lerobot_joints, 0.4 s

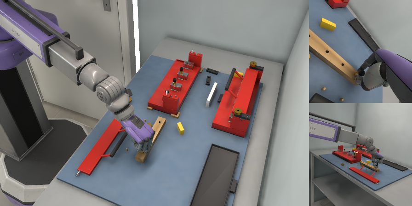R joints 11 79 109 0 -41 -17, 729 -132 53, 0 -18 -98, 100 3 0, 0, tips 16 40 121, 16 63 122, 6 33 77, -8 28 68, -16 30 58. Torso joints 668. Base. Camera 1029 -627 820, -33 64 -69, 89 46 0
{"j1.pos": 11.5, "j2.pos": 78.8, "j3.pos": 109.2, "j4.pos": 0.0, "j5.pos": -40.7, "j6.pos": -16.6, "grip.pos": 0, "thumb_x.pos": 15.7, "thumb_y.pos": 40.5, "thumb_z.pos": 121.2, "index_x.pos": 15.8, "index_y.pos": 62.8, "index_z.pos": 122.3, "middle_x.pos": 6.4, "middle_y.pos": 33.4, "middle_z.pos": 77.3, "ring_x.pos": -8.0, "ring_y.pos": 28.1, "ring_z.pos": 67.5, "little_x.pos": -16.2, "little_y.pos": 30.3, "little_z.pos": 58.1, "t1.pos": 668.1, "forward.pos": 0.0, "left.pos": 0.0, "turn_left.pos": 0.0}

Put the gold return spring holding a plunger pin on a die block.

{"j1.pos": 11.5, "j2.pos": 80.3, "j3.pos": 106.2, "j4.pos": 0.0, "j5.pos": -42.2, "j6.pos": -16.6, "grip.pos": 0, "thumb_x.pos": 16.1, "thumb_y.pos": 47.9, "thumb_z.pos": 118.3, "index_x.pos": 16.5, "index_y.pos": 56.1, "index_z.pos": 120.5, "middle_x.pos": 7.4, "middle_y.pos": 31.9, "middle_z.pos": 71.0, "ring_x.pos": -7.9, "ring_y.pos": 28.0, "ring_z.pos": 63.4, "little_x.pos": -16.2, "little_y.pos": 31.3, "little_z.pos": 57.1, "t1.pos": 668.1, "forward.pos": 0.0, "left.pos": 0.0, "turn_left.pos": 0.0}
